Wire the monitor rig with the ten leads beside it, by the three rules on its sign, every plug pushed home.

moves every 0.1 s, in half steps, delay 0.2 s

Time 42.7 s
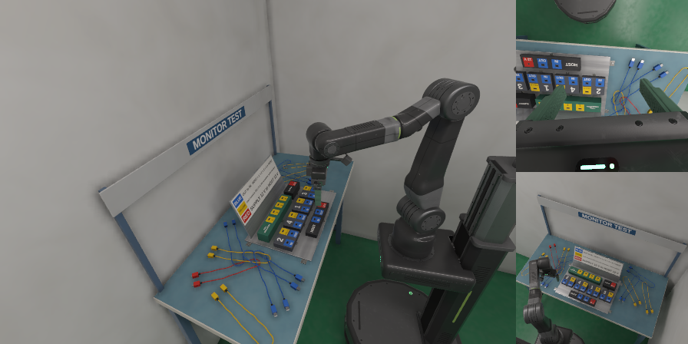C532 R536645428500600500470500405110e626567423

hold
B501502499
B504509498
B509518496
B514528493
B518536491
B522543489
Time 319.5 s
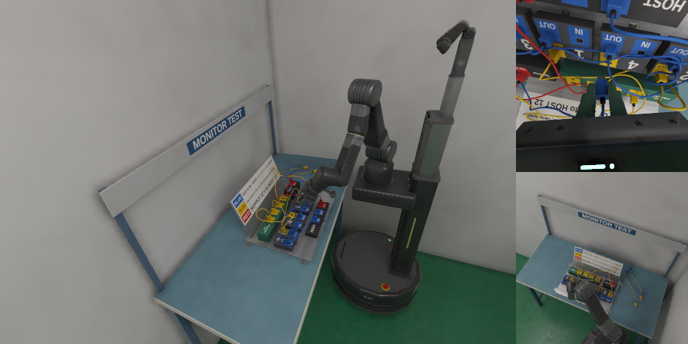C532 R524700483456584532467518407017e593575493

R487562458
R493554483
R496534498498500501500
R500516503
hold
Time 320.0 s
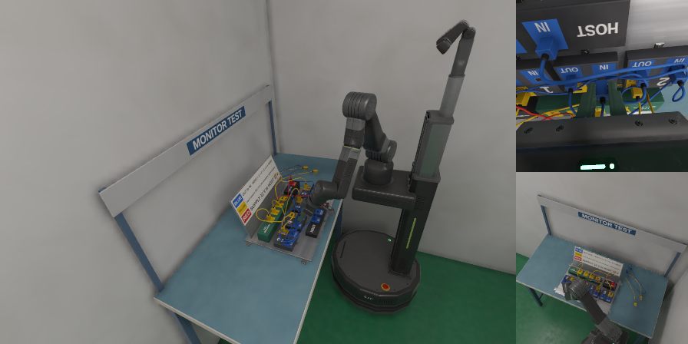C532 R521715471456587523455501411017e585584483

R501500502
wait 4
R502500503
hold
hold
hold
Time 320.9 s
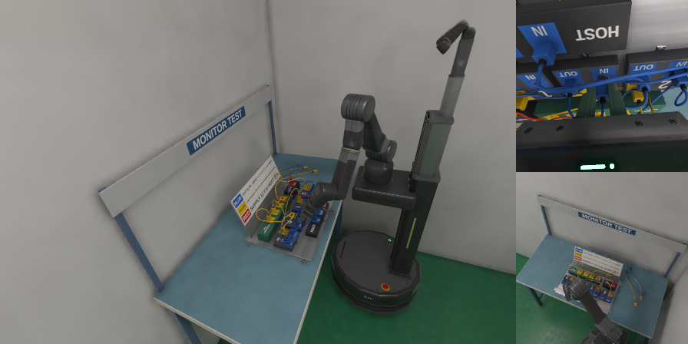C532 R521716471456587523455500411017e584586483

R501504504
R499510506
R489508505
R478502504
R474498504
R472498505
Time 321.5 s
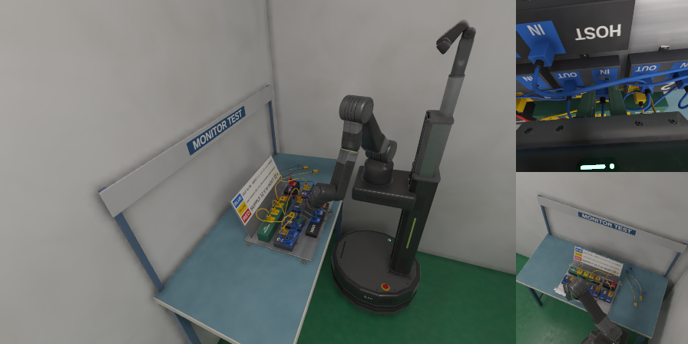C532 R519718472456587523455500411017e582587483

R472498505
R472498503
R474498501
R477498502
R500498503
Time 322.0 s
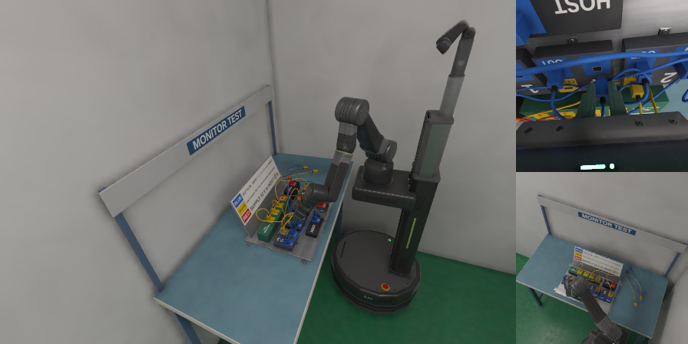C532 R512718473456587523455500411017e579589484

R524496500
R538494498
R538496498
R523498498
hold
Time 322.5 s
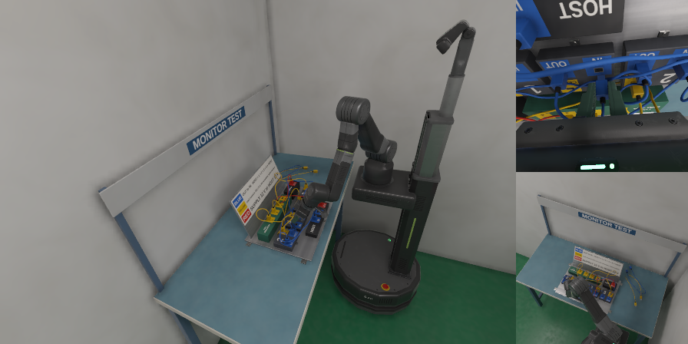C532 R515717472455587523455500411017e580588484

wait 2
R501500502
R501502502
R501504502
R501506502
R501510502
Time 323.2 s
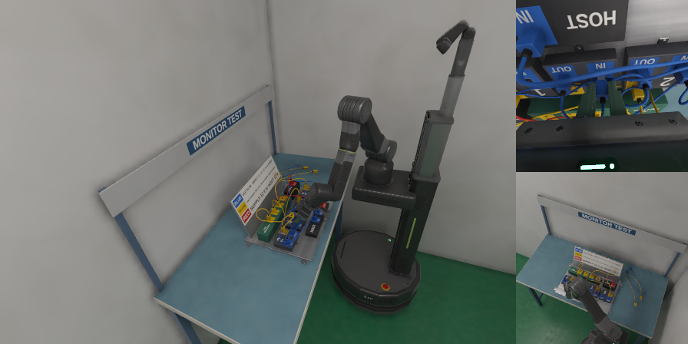C532 R516717472456587523455500411017e581588483

R501512502
R501510502
hold
hold
hold
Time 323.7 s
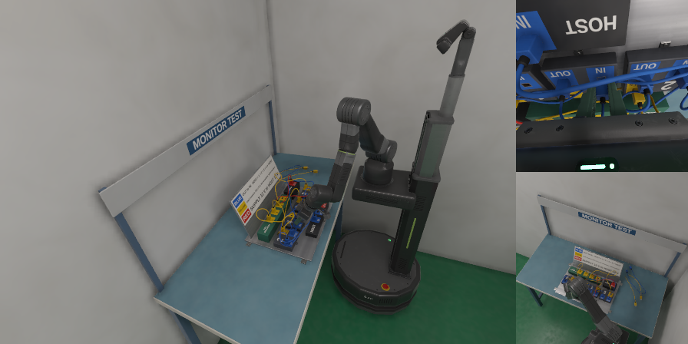C532 R517719472455587522455500411017e580589482

R500508503
R500514503
R500518503
R500520503
R500520503
hold
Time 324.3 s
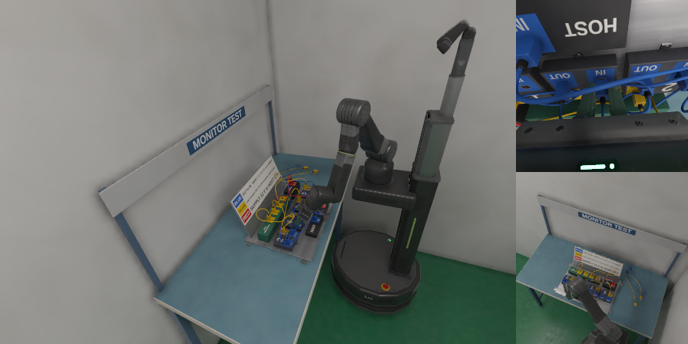C532 R517720472455586523455500411017e579590482

hold
R500508503
R500504503
R500500503
R500498503499500498515
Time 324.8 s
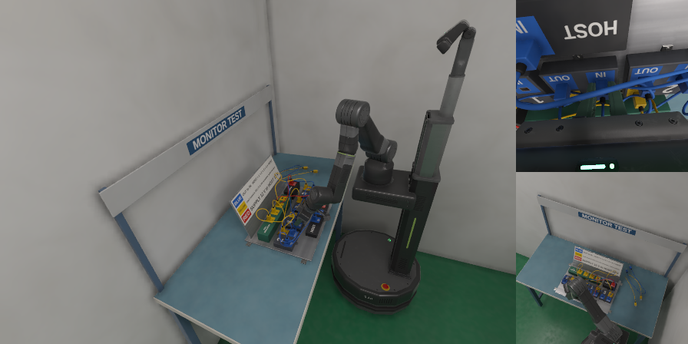C532 R517721472455586523454500411017e579591482

hold
hold
hold
hold
hold
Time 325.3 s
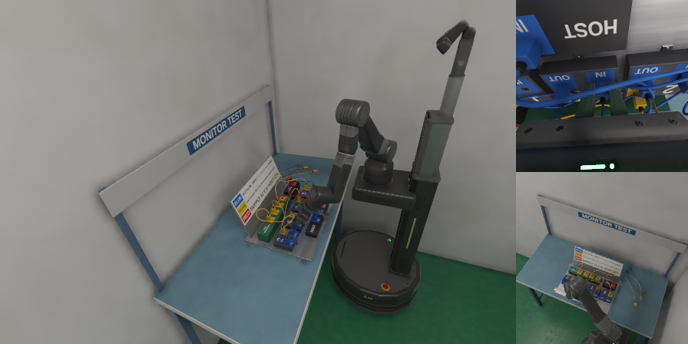C532 R516721472456587522454500411029e579590482

R503498500
hold
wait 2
R506486498500500500503
R514468495
R530438493
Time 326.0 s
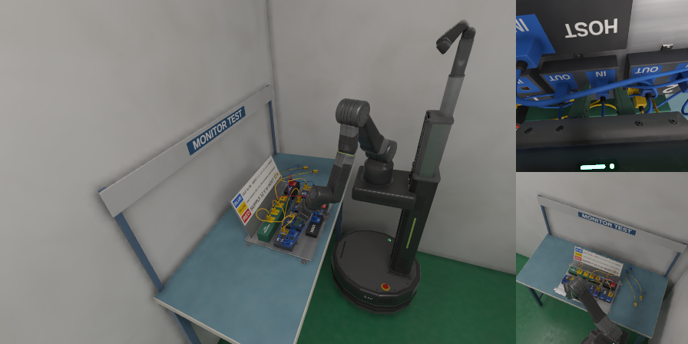C532 R516721472456587522454500411032e579590482

R543412501500502500500
R546404533498512497500
R541414571495526493500
R533438602495538489500
R528458618492544486500
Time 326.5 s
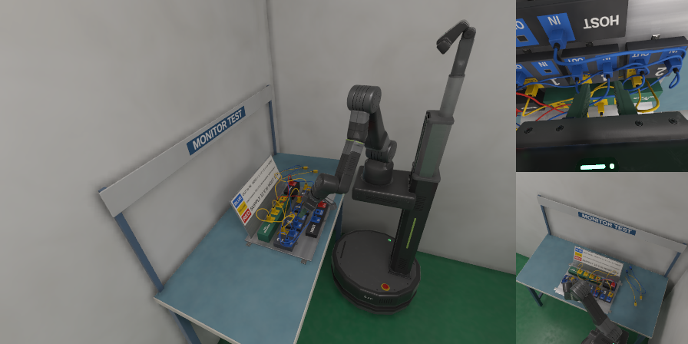C532 R524704473457587523452499412035e592578489

R522472627491544487500
R520478631489540488500
R518484632489538488500
R517488630487538489500
R514490630489536491500
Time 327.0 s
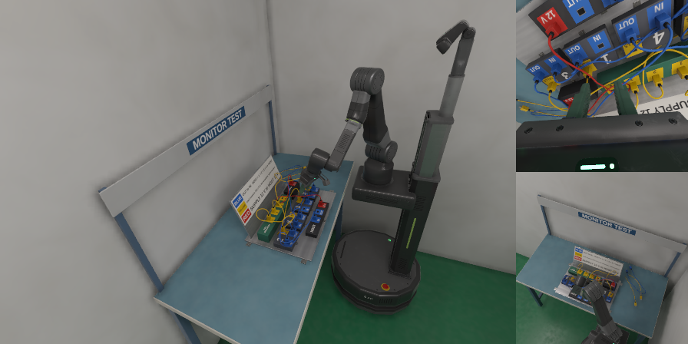C532 R531693503476593527424500435035e599567508

R512492629487536492500
R512492629486536490500
R509492629484536492500
R504494630483536493500
R502494629481538494500
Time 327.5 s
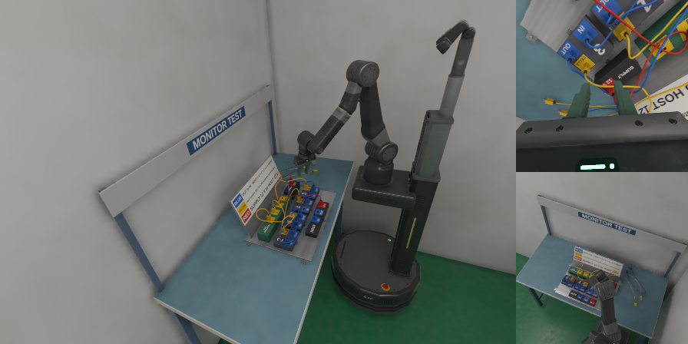C532 R535690534491597521408500460035e600564524

R498496627479538495500
R492496626475540496500
R484496622472544498500
R478496617468548501500
R466496603465550506500
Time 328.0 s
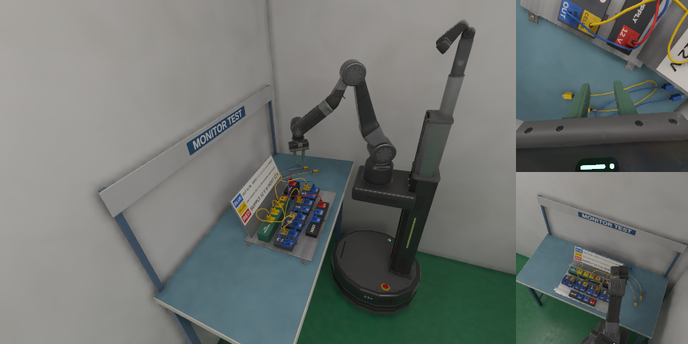C532 R535688570502600500400502496035e595566542

R456496590464552508500
R446496573463550514500
R440498558464550518500
R432500542466550522500
R425502532469550525500
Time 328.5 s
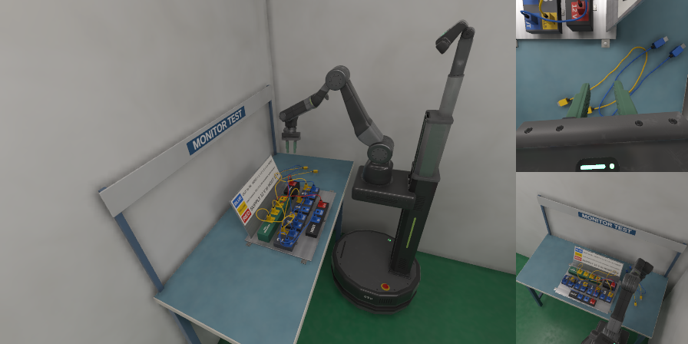C532 R524688596489595469409503541035e586575564

R415504522469548529500
R409508514472548533500
R404516503476550535500
R400526495480550537500
R406544489484546536500
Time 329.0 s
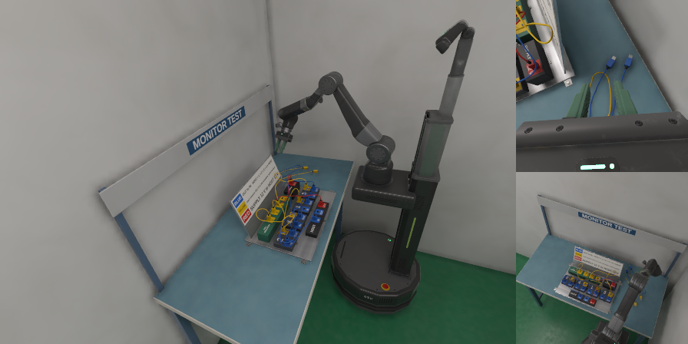C532 R503689604451576456435502576035e581583577

R417564488486542532500
R437588488494528522500
R457600489498514511500
R476584487
R490562490
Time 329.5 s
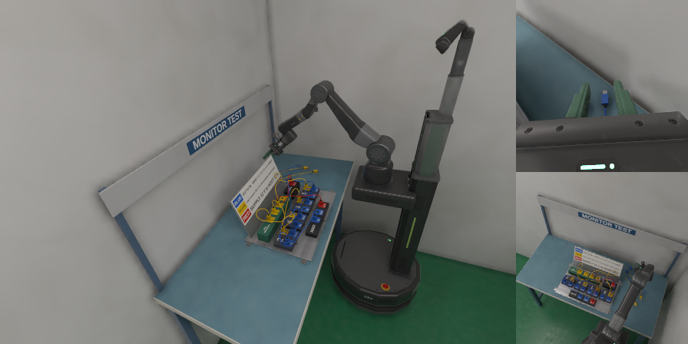C532 R481700603420553471466501594035e571596584

R498544494
R499538496
R500526497
R500516497
hold
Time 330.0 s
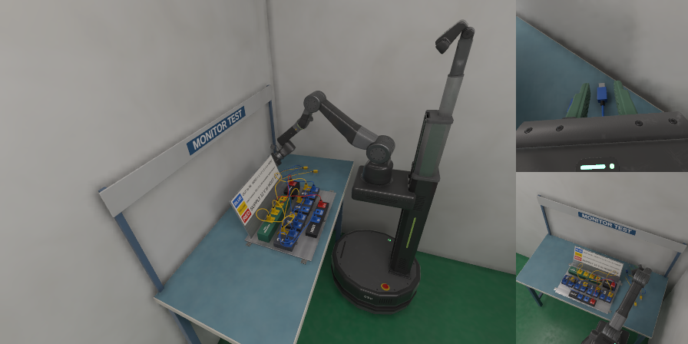C532 R476720602418550474469500595035e563608588

hold
R502498499
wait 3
R502498496
hold
R502498496
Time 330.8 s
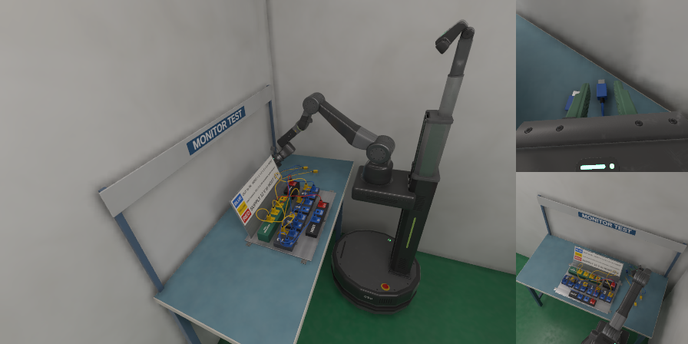C532 R476722602418550474469500595035e562610589

hold
hold
R495508496500502500500
R488518494
R485530493
R487534495500502500500
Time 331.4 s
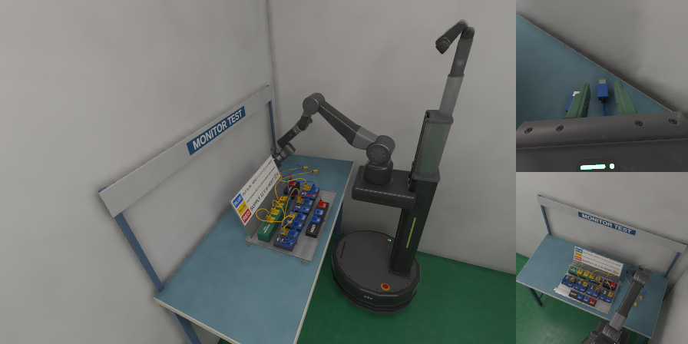C532 R475723601418550474470500595035e562610589

R492528496
R495516496
hold
hold
R502498499498500501465
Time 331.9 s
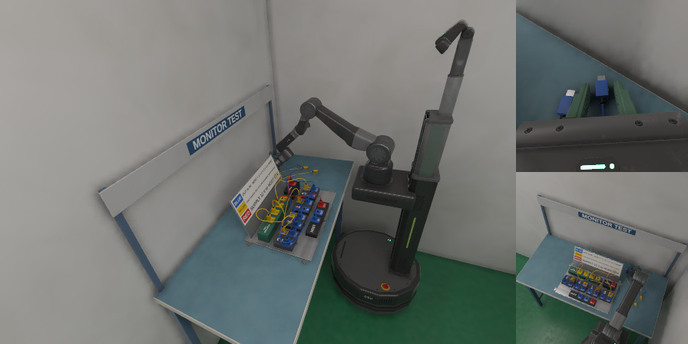C532 R472730600417550475471500596035e558617589

hold
hold
hold
hold
hold
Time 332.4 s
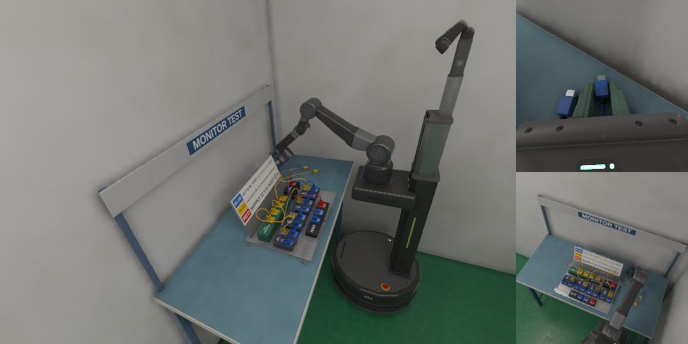C532 R472730600417550474471501596018e558617590

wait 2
R502480499
R503454498
R510416497
R518386497502498499500
R533370494503490490500
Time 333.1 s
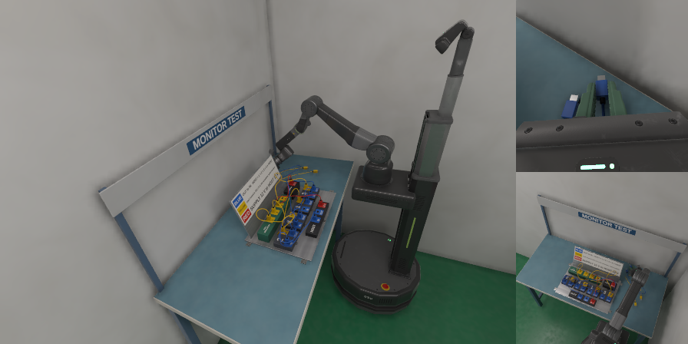C532 R473724600417550474471501596017e559614588

R546372489504482482500
R561378486507474475500
R573384485511470470500
R583390485514466465500
R593394485516464464500
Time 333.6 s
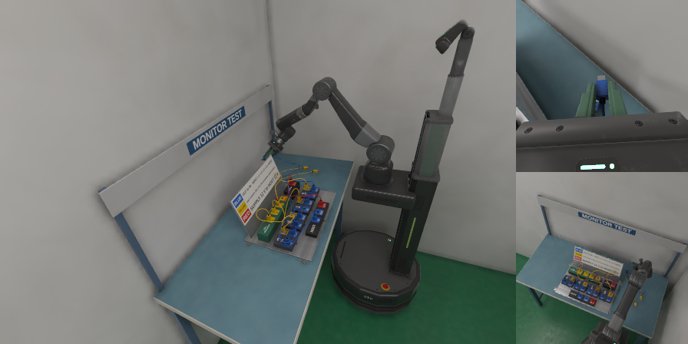C532 R482694598426559467460501592017e574589577

R601398487519464464500
R606400486523462464500
R606402486527458466500
R605402489530458466500
R603398493532456469500
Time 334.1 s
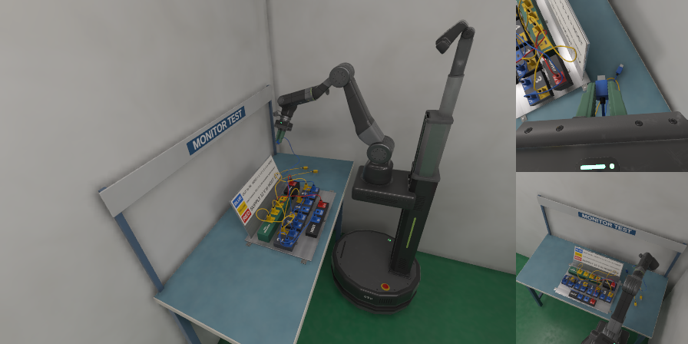C532 R509664594465585462432504573017e591572563

R599394493535456473500
R591388496537454476500
R582384498538454480500
R568382498537454486500
R554382500533456488500
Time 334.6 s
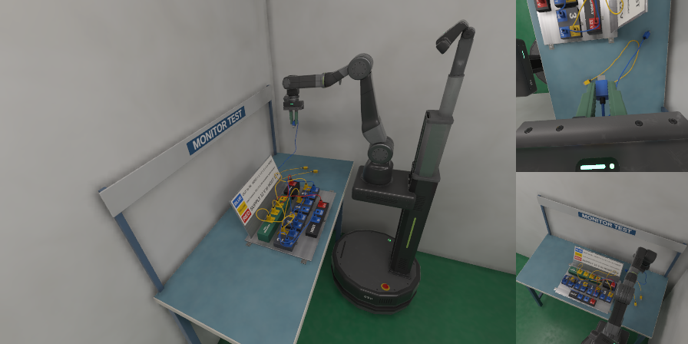C532 R535636593498599484409505542017e608562549

R538392502529462492500
R524408503522468496500
R516426501516474498500
R510440503514480500500
R504454502510486500500
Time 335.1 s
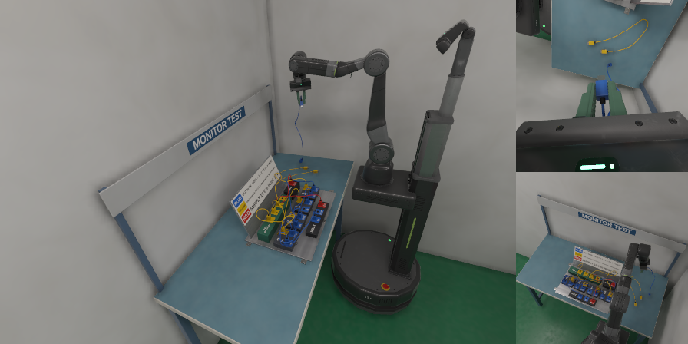C532 R545610593505599510401504512017e621558540

R503464500506490501500
R503470500506492501500
R503472500506492501500
R503478500503494500500
R501486502503496500500
